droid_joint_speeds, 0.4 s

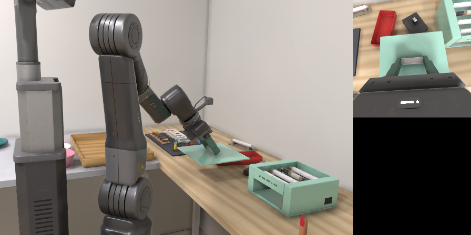R joints -49 0 122 -46 39 79, 399 168 117, 62 2 -78, 4 -100 0, 59. Torso joints 256. Base. Camera -157 -910 480, 36 91 -21, 93 -36 3

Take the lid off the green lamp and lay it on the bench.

[0.28, 0.32, 0.45, -1.15, -0.57, 1.10, 0.57, 0.000, 0.000, 0.000, 0.000]
